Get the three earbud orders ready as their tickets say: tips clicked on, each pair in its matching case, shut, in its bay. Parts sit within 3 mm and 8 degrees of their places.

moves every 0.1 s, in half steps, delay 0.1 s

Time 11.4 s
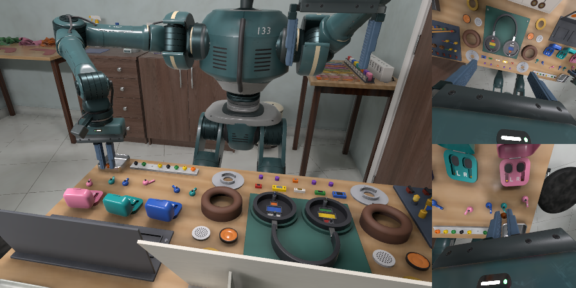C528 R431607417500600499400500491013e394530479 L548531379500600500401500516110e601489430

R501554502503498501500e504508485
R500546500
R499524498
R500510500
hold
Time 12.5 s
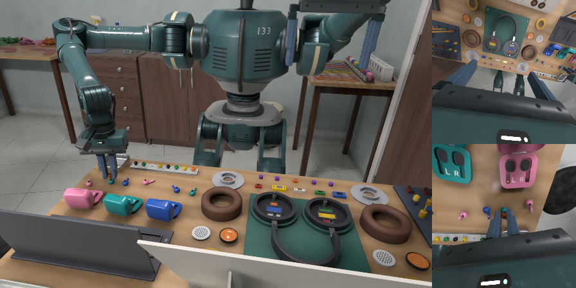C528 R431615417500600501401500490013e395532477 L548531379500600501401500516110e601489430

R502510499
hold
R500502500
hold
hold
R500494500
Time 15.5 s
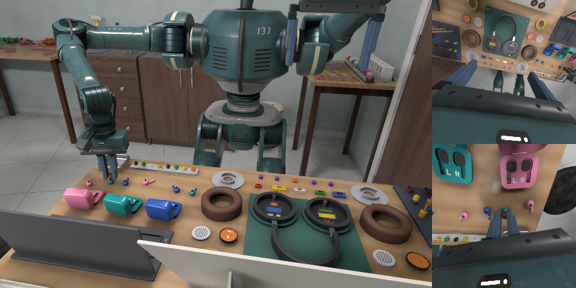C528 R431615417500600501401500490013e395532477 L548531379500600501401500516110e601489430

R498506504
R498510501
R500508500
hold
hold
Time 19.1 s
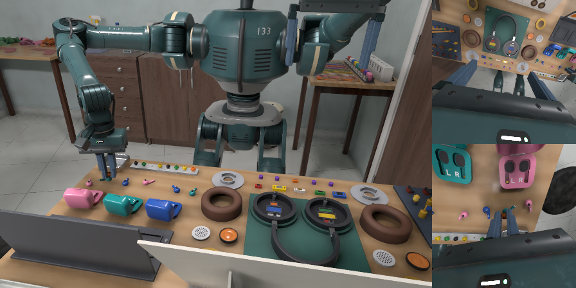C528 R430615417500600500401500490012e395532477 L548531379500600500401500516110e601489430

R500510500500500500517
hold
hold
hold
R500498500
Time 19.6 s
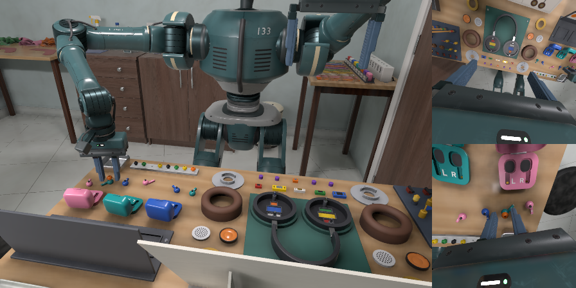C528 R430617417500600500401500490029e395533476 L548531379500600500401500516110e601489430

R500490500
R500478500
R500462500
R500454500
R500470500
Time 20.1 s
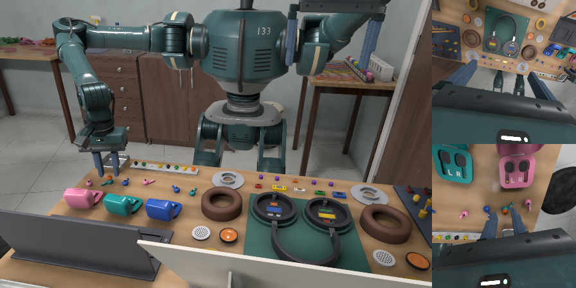C528 R430610417500600500401500490029e395531478 L548531379500600501401500516110e601489430

R500490500
hold
R500500500
R500502500500504500500
R500512500500524500500
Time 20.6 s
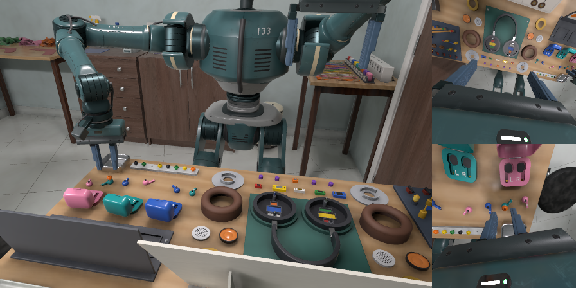C528 R430608417500600500400500491029e395531479 L548531379500600501401500516110e601489430

R497522499500542500500e501498497
R496532501500540500500
R497536499499528498500
R500530500499514498500
R500520500498504501471
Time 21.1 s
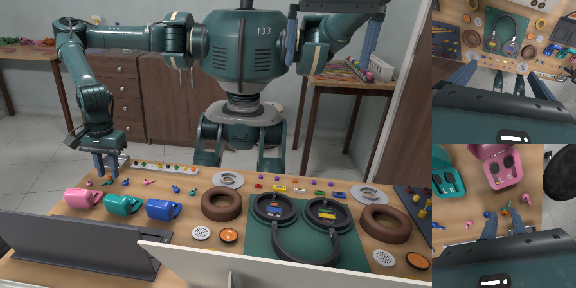C528 R430616417501600500402501520029e395532477 L548531379500600500401500516110e601489430

hold
hold
hold
hold
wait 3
R500514500
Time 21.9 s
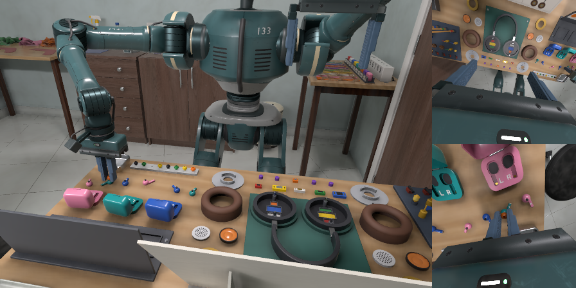C528 R430617417500600500402500520014e395533477 L548531379500600501401500516110e601489430

R500524500
R498524501
R498520501
R499502503
R499480503
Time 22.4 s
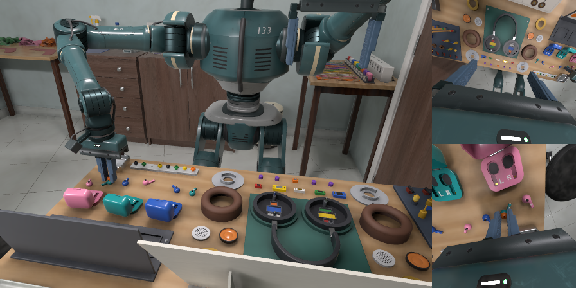C528 R430617417500600499402500520014e395533477 L548531379500600500401500516110e601489430

R500450500
R500434500
R501456502
hold
R500500500
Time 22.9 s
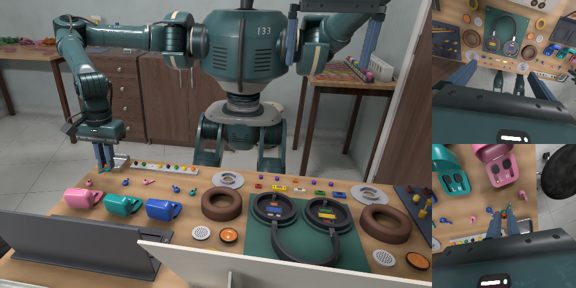C528 R430607417500600499402500520014e394530480 L548531379500600500401500516110e601489430

hold
R501500497502506499500
R510498486500534500500
R521496474500566500500e513490469
R525496469500582500500e519484460
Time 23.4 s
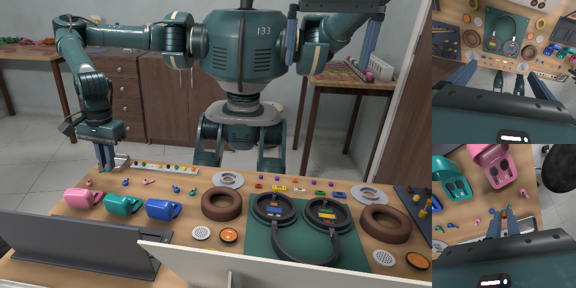C528 R433606413500600500414500551014e396529476 L548531379500600500401500516110e601489430

R525496469500584500500
R525496469498584501500
R525494469497584499500
R525494469499584498500
R525496469499584498500e522490465
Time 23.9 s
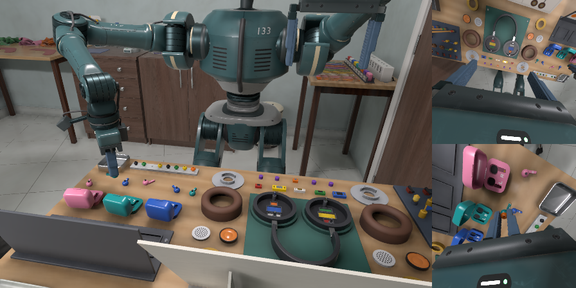C528 R439605405500600500469500595014e401527466 L548531379500600500401500516110e601489430

R525496469500584500500
R525494469500584500500
R523496470500584500500
R525496469497584499500
R525496469497584499500e527490469
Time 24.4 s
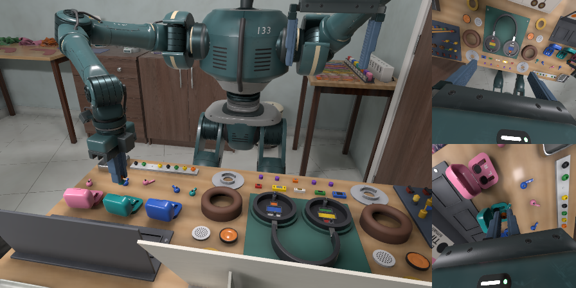C528 R446604397500600500547500588014e407526457 L548531379500600500401500516110e601489430

R525494469500582500500
R525494469500584500500
R522496473500578500500
R513498484500548500500
hold
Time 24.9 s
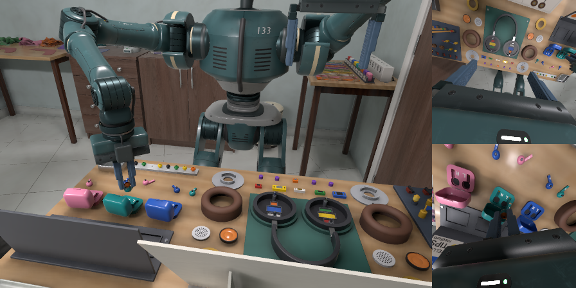C528 R451603389500600500592500539014e414524450 L548531379500600501401500516110e601489430

R500500500
R500500500500500500500
hold
R500504500
R498520501500498500500
R497538499500496500500
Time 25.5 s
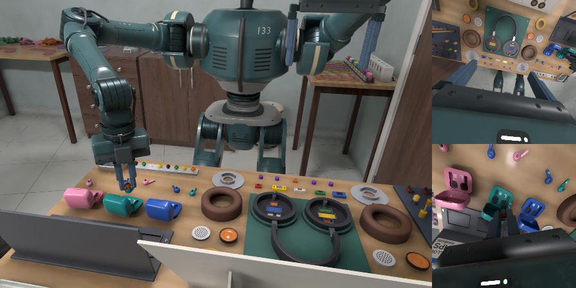C528 R451604389500600500592500539014e414525450 L548531379500600500401500516110e601489430

R499548498500494500500
R499546498
R498538501
R498526501
R500512500
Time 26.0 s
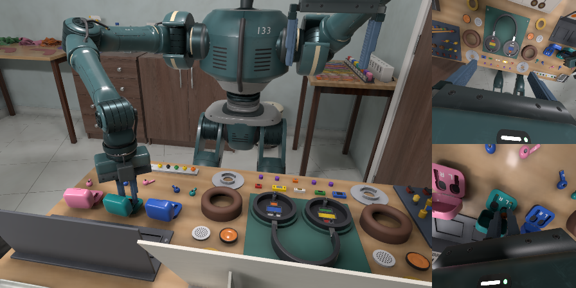C528 R451615389500600500591500541014e415530448 L548531379500600500401500516110e601489430

R500506500500498500500
hold
hold
hold
R500502500
R500504500
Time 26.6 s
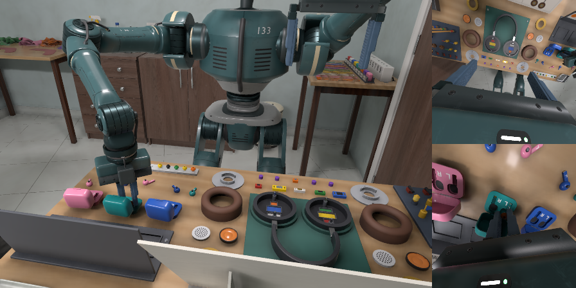C528 R451616389500600500591500542014e415531448 L548531379500600500401500516110e601489430

hold
hold
R500504500500500500510
R500504500500500500504
hold
hold
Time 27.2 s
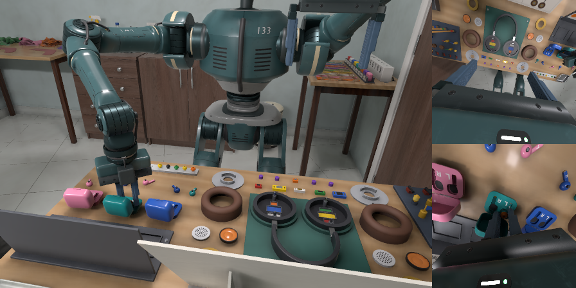C528 R451616389500600500591500542018e415531448 L548531379500600501401500516110e601489430

hold
hold
R500486500e501486502
R502470503500500500504
R512458514500492500500
R524454527500480500500
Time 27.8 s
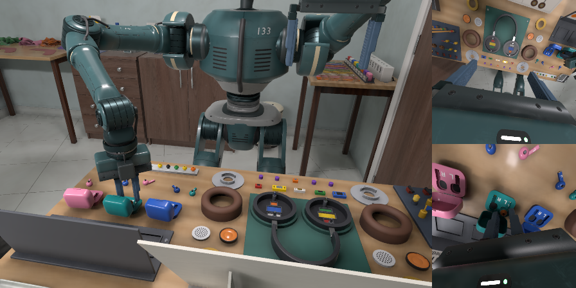C528 R453609391500600500589500546022e415527449 L548531379500600501401500516110e601489430

R542470547500468500500
R553490563500458500500
R557500570500452500500
R560500570500450500500
R561502572501450502500e508488494
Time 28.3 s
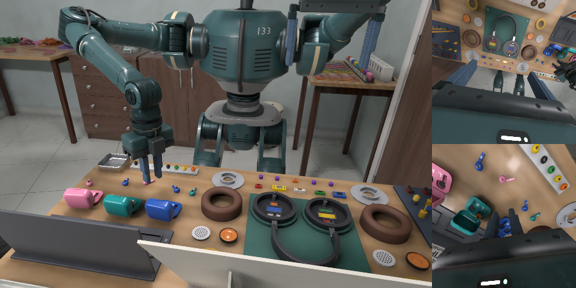C528 R466607407500600499566500575022e413523452 L548531379500600501401500516110e601489430

R561502572501452502500e515484490
R560500570500452500500
R559502569502452499500
R556510564502456499500
R547518555502464499500
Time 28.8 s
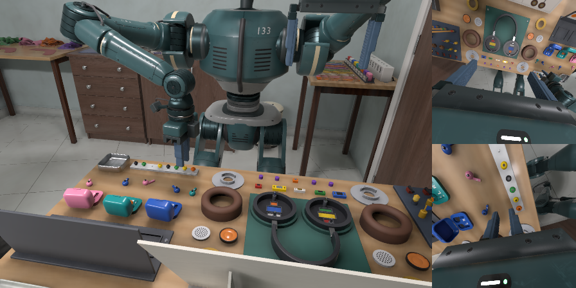C528 R482608426500600499526500597022e417521448 L548531379500600501401500516110e601489430

R527512532500480500500
R508504509500494500500
hold
hold
R499526498
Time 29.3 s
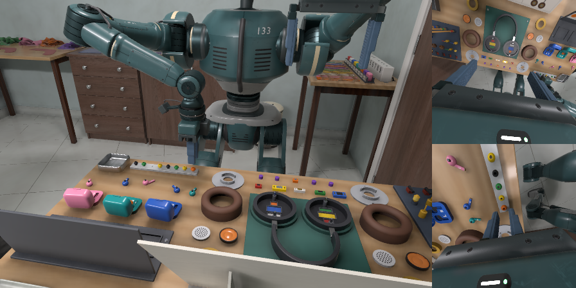C528 R486609430500600500517500599022e420522446 L548531379500600501401500516110e601489430

R497550499
R498542501
R500522500
hold
hold
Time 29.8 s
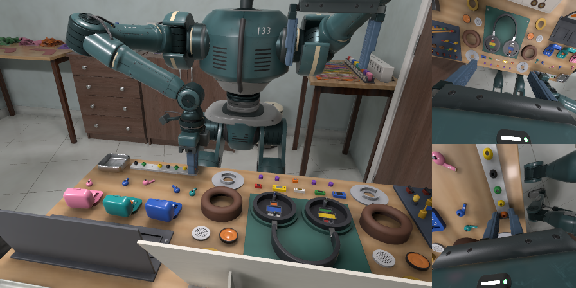C528 R486617431500600500517500599022e420527444 L548531379500600500401500516110e601489430

hold
R500500500500500500490
hold
hold
hold
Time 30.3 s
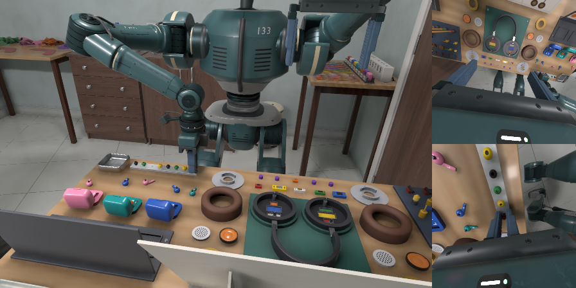C528 R486617430500600500517500599012e420527444 L548531379500600500401500516110e601489430

R500488500500500500488e501486502
R500468500
R500464500
R500476500
R500490500
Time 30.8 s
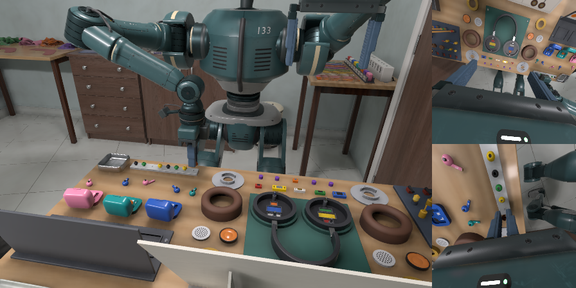C528 R486611430500600500517500599011e420523446 L548531379500600500401500516110e601489430

R500496500
hold
hold
hold
R502494467500488500500
R505488436500478500500
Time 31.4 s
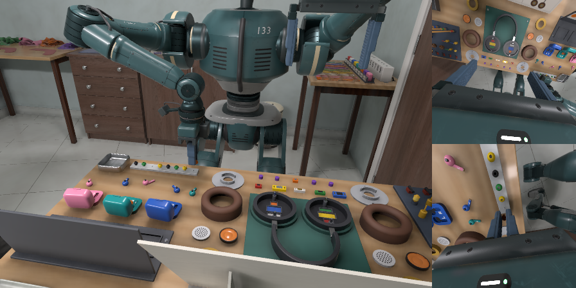C528 R486610425500600500511500599010e420523446 L548531379500600500401500516110e601489430

R506488423500474500500
R506490423500474500500
R506488423500474500500
R505490429500476500500
R502494457500486500500
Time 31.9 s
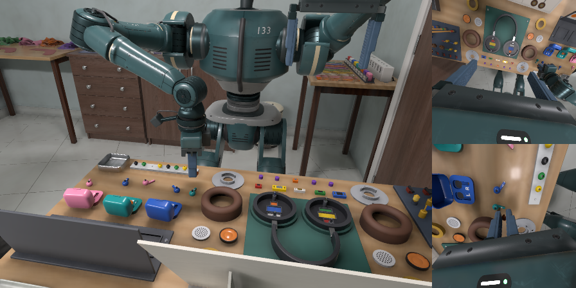C528 R487607407500600500489500599010e426525441 L548531379500600500401500516110e601489430

R500498486
Re503492501
hold
hold
R469512514493512500509
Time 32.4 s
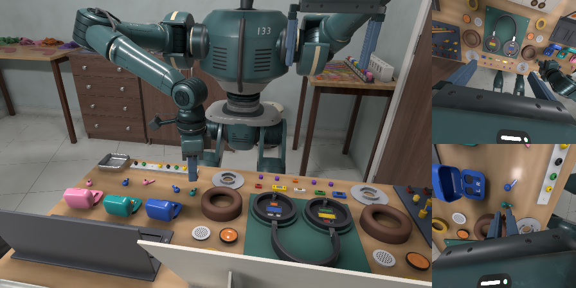C528 R487607405500600499489501599011e427524441 L548531379500600501401500516110e601489430

R440522529483526500500
R430526536480530499500
R432526535481530501500
R430526533482530502509
R434524531485528503500
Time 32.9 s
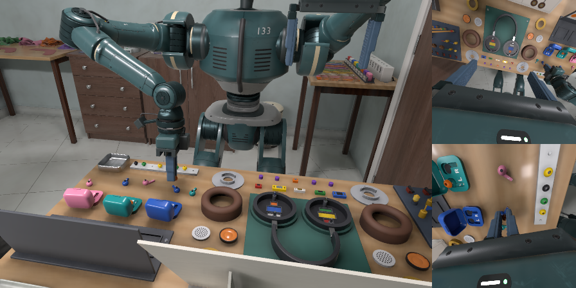C528 R469614414498599484514517598011e411525453 L548531379500600501401500516110e601489430

R460524520491518501500e465526531
R487522506e485530510
R500518500
R500512500
hold
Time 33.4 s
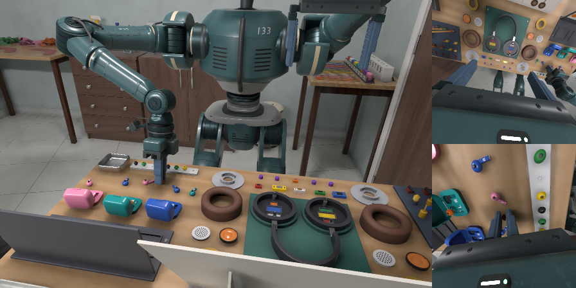C528 R464619416496598480522520596011e407530457 L548531379500600501401500516110e601489430

hold
hold
R500502500498500501510
R500502500498500501507
hold
R500500500
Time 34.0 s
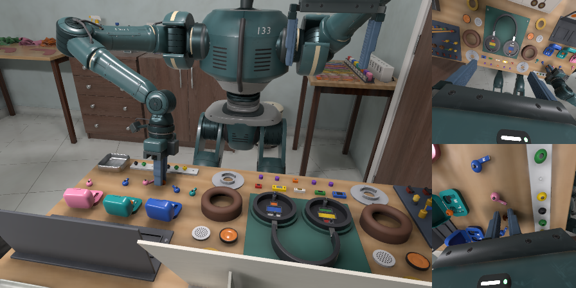C528 R464619416495598479521521595018e407530457 L548531379500600500401500516110e601489430

hold
hold
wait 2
R500500500500500500509
R501496502
R501484504
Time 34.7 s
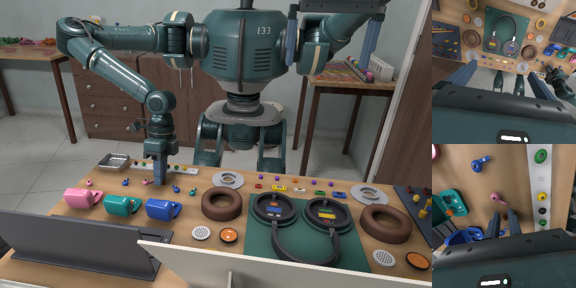C528 R464619416495598480521521595027e407530457 L548531379500600501401500516110e601489430

R501474504502506499500
R501478504505534497500
R501488502507566495500
R502494499508580494500e516498482
R502492499510582493500
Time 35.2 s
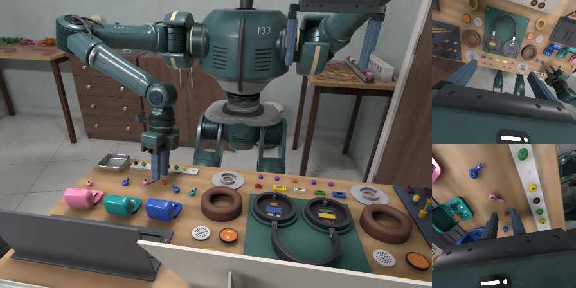C528 R465614417492599486552516584027e408529456 L548531379500600501401500516110e601489430

R503490501507582493500
R504492499506582491500
R505494497505582489500
R505494497502582489500
R506492498499582488500e495502506
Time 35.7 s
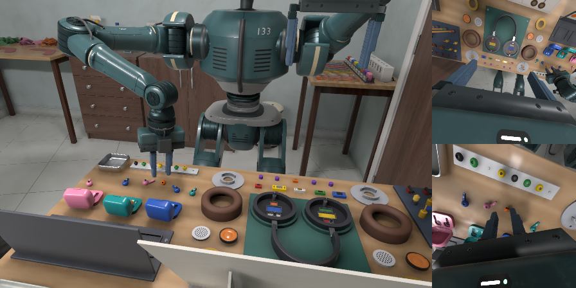C528 R466612417495600499599505515027e409531455 L548531379500600500401500516110e601489430

R505492497499576491500e493496507
R502496496498548494500
hold
hold
hold
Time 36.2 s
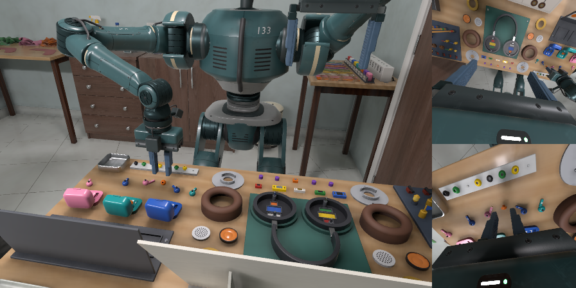C528 R466611416500600500598500478027e408531456 L548531379500600501401500516110e601489430

R501514497518502495494
R498530494533506492500
R499534496523504494500
R499528498
R498520501
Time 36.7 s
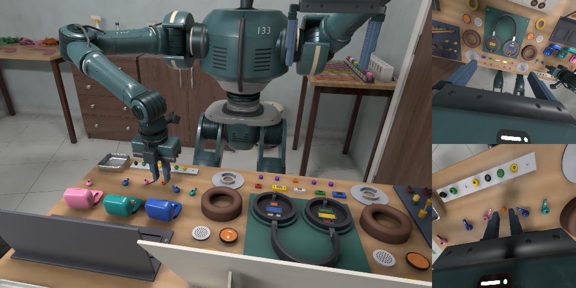C528 R466617415504599515597500475021e411535452 L548531379500600501401500516110e601489430

R500516500500500500479
hold
hold
hold
hold
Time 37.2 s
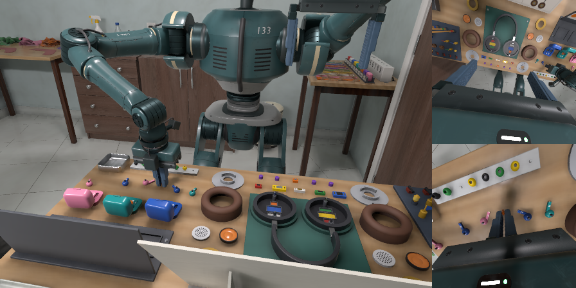C528 R466619415504599515597500475005e411536452 L548531379500600500401500516110e601489430

hold
R500482500500500500509
R497466499497502502500
R489472498475510510500
R477488499451518517509
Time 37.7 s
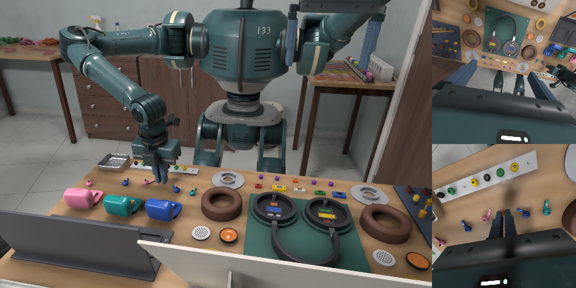C528 R465615415502599511597501474006e409533454 L548531379500600501401500516110e601489430

R473492496439522520500
R472490495438522523509
R471488496439522527500e499504503
R470486499441524531500e510510483
R470484499442524532500e525526466
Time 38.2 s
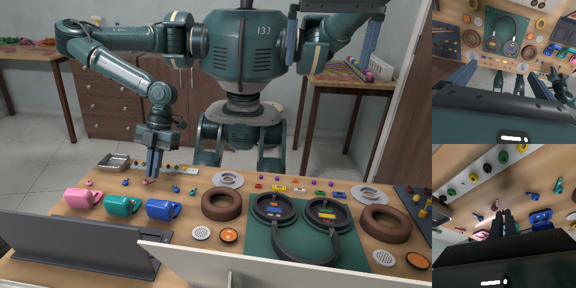C528 R458612415478589459589501455007e406532458 L548531379500600501401500516110e601489430

R473486499447522532509e533532456
R486502500465514519509
R494518499487504506509
R497516499498500501509
R500506500500500500509
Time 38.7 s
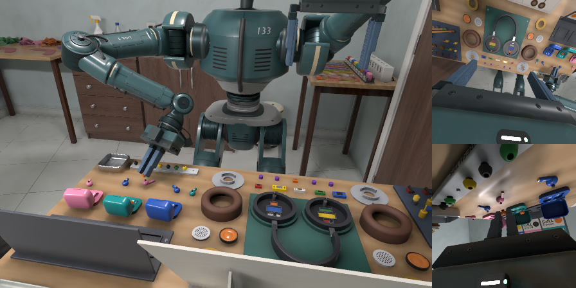C528 R453613415458567439583500444012e411539452 L548531379500600500401500516110e601489430

R502500499500500500509
R500500500500500500509
R500500500500500500509
hold
R500498500500500500509
R500490500
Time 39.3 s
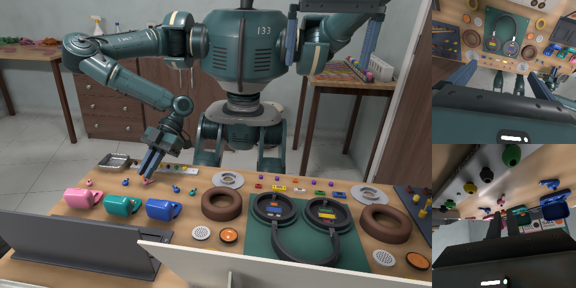C528 R453612415458567438582500443013e411539452 L548531379500600501401500516110e601489430

R506484501
R530492509500500500509
R555506516
R557520517
R545528513e548532465
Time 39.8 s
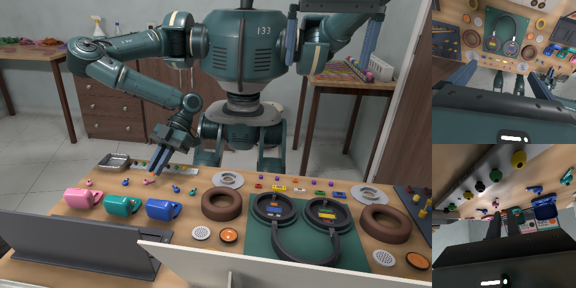C528 R463613418458567438582500443014e418543445 L548531379500600501401500516110e601489430

R524528508e531522479
R509524503
R500518500
R500512500
R500506500
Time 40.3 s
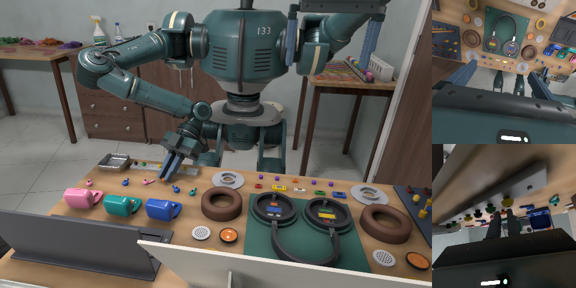C528 R466618419458566438582500443014e423548442 L548531379500600500401500516110e601489430

R500504500502500499509
hold
hold
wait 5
R500502500500500500510
R500502500500500500504
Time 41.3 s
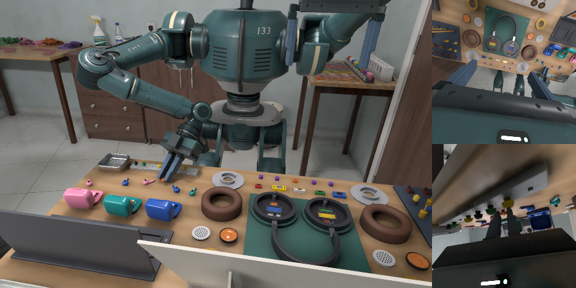C528 R466618418458567439582500443018e423548442 L548531379500600500401500516110e601489430

hold
hold
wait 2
R500502500502500499509
hold
hold
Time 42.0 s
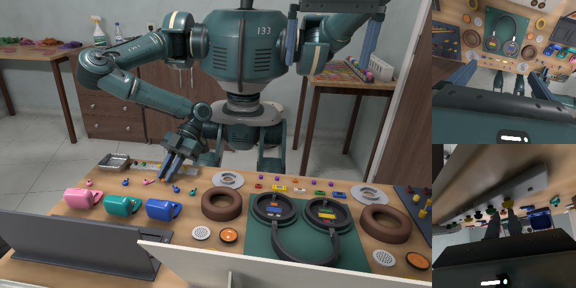C528 R466618418458567439582500443025e423548442 L548531379500600500401500516110e601489430

hold
R501498504
R506490513
R508480512503500498500
R501478502512500492500
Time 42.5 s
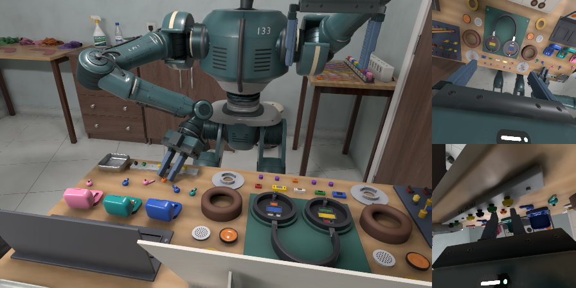C528 R467616420459569441582500443027e423547442 L548531379500600501401500516110e601489430

R494478492517500489500
R493478490518500488500
R495484493525500483500e463462530 Le499500498
R501494502538500474500
R503500508546500468500
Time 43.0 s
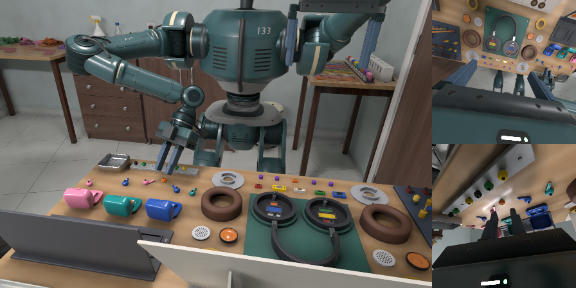C528 R466612419470586458582501443027e413538450 L548531379500600501401500516110e601489430

R505502511548500467500
R508500512548500465500
R508498512548500465500
R507496510538500474500
R503498505518498488500e498496504
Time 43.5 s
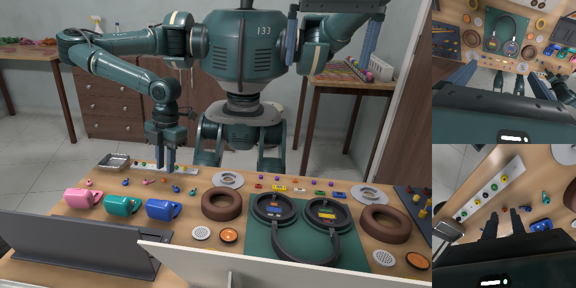C528 R468611422499600498582500443027e405537458 L548531379500600500401500516110e601489430

R501500502
R501500502500500500500
hold
R500500500500480500495
R499500498500444500500
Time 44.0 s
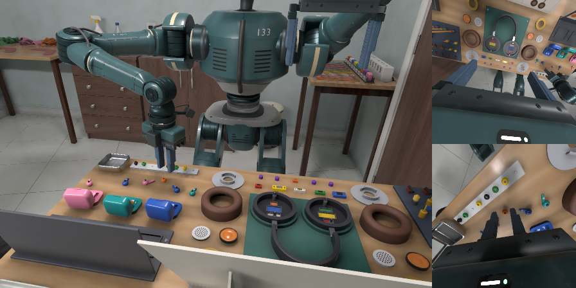C528 R468611422500600500586500449026e405537458 L548531379500600500401500516110e600490430

R498500497500420500500
R498500497501414502500
R499500498501412502500e503494498
R499500498500412500500 Le500500500
R499500498502412499500
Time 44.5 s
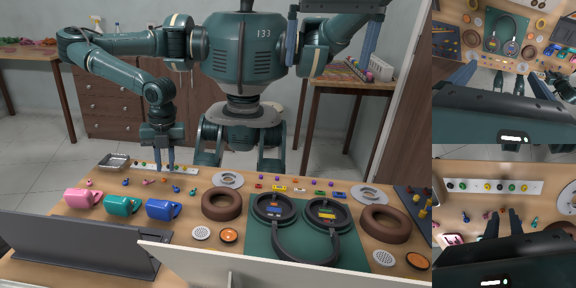C528 R468611421500600500597500526022e406535458 L548531379500600501401500516110e600491431

R498500497500412500500
R499502498501412502500
R498500497501412502500
R498500497502412499500
R498500497502412499500
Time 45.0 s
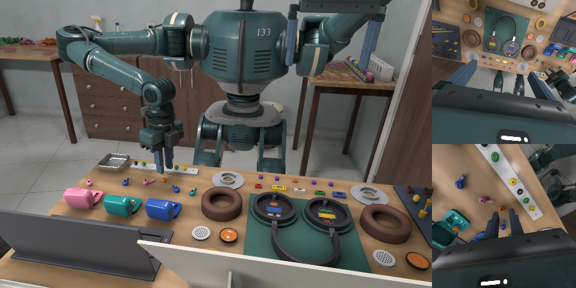C528 R467611420500600500546500589022e406536458 L548531379500600501401500516110e600490430

R499500498500432500500
R500500500500468500500e502492499
R500500500500492500500
hold
hold
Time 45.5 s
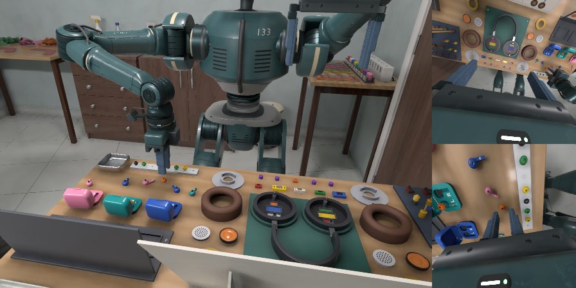C528 R467611420500600500516500599022e406535458 L548531379500600500401500516110e600490430

R496526498
R494548495
R497542495
R501522497
R500508500
